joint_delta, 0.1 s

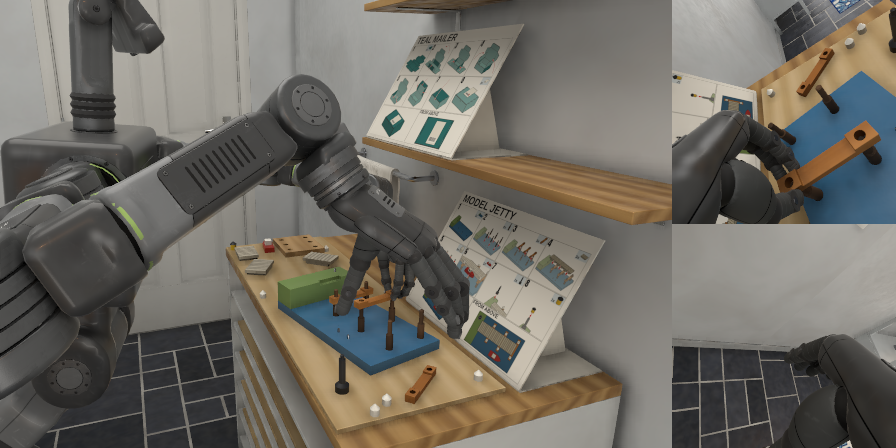R joints 115 87 -85 123 -107 92 -123, 400 -423 1053, 0 0 -100, 91 -42 0, 96, tips 15 -12 123, 21 106 124, 4 106 125, -13 107 122, -28 104 102. L joints 84 35 -88 82 100 -51 -28, 553 86 850, -1 -1 -100, -37 93 0, 13, tips 15 -30 125, 24 -58 126, 6 -57 126, -10 -43 56, -22 -42 51. Torso joints 246. Base. Camera 242 -919 1295, 18 95 -27, 98 -18 0

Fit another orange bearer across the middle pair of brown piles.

L497499500498499502498487t502483495i498508497m500508497r500501500l500500500 B500500500
